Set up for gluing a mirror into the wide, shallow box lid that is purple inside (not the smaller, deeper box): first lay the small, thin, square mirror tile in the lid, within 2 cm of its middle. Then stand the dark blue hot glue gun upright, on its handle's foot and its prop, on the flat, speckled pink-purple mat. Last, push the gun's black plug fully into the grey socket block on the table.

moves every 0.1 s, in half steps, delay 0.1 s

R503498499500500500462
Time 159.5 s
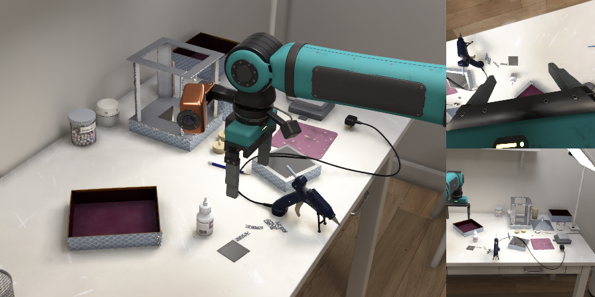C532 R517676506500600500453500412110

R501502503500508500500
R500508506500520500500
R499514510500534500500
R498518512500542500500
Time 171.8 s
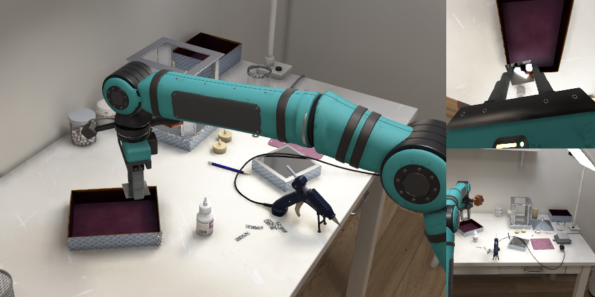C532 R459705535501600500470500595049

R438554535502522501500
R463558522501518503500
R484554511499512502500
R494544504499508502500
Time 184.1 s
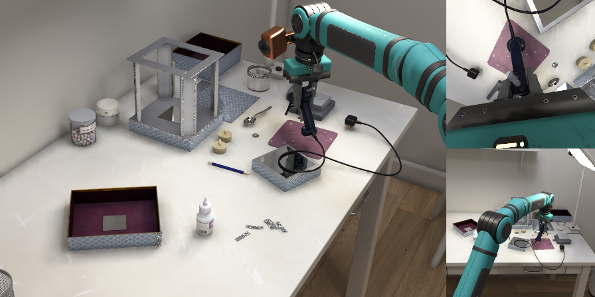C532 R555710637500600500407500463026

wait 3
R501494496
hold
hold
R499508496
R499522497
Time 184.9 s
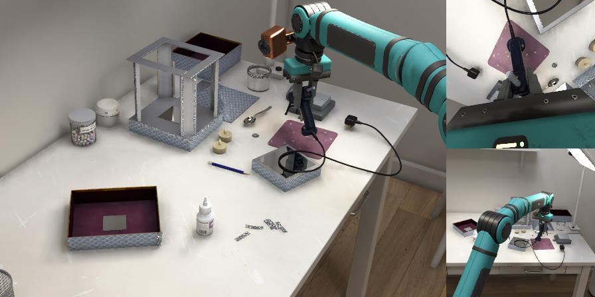C532 R555709637500600500407500463026

R499534497
R499540497
R501536496
R501532496
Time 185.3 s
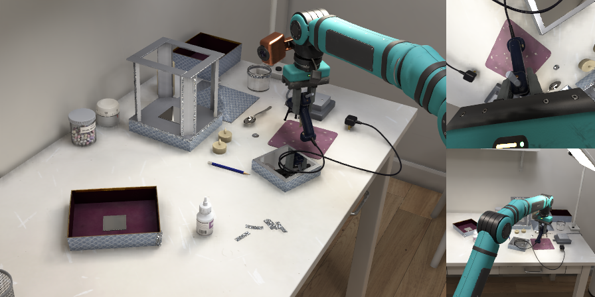C532 R555715637500600500407500463026

R501524496
R501516498
hold
hold
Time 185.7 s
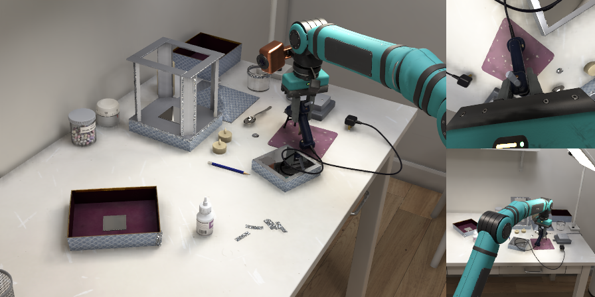C532 R555720637500600500407500463026

hold
hold
R501498498
hold
hold
R501500498500500500528
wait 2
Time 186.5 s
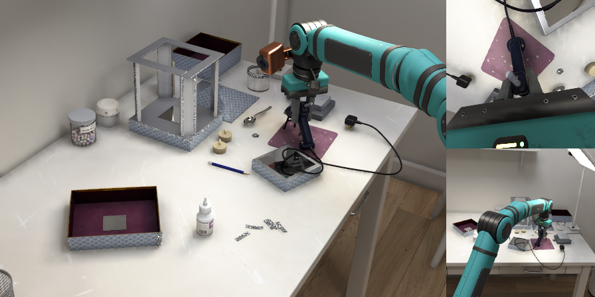C532 R555720637500600500407500463026

hold
hold
hold
R501486498
R501470498
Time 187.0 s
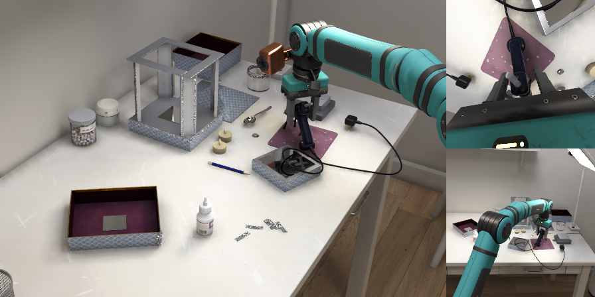C532 R555721637500600500407500463054

R500444500
R499420502500496500500
R499404515500490500500
R500400527500480500500
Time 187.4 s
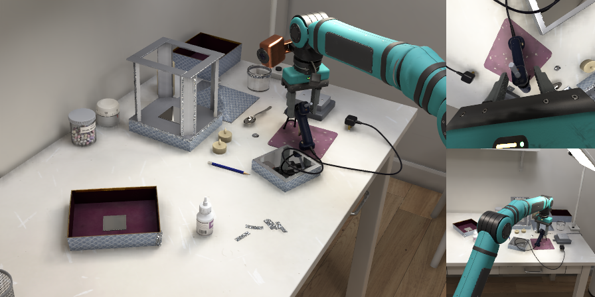C532 R555714637500600500407500462054

R521416538500470500500
R553446543500462500500
R589478542500458500500
R614500537500458500500
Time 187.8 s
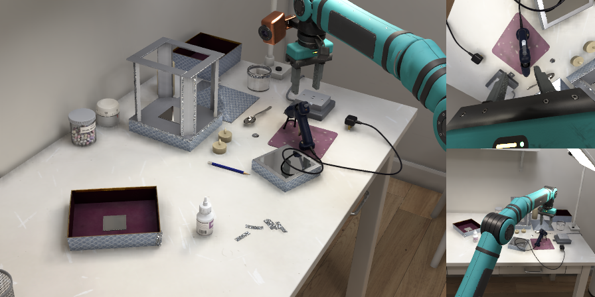C532 R558700643500600500414500449054

R624512534500460500500
R624520532500460500500
R611532528500460500500
R594544522500462500500
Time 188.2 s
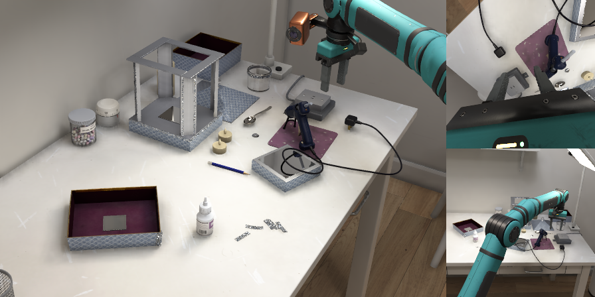C532 R577701650500600500429500430054

R568554516500466500500
R542560507500470500500
R522556503500476500500
R509548499500482500500
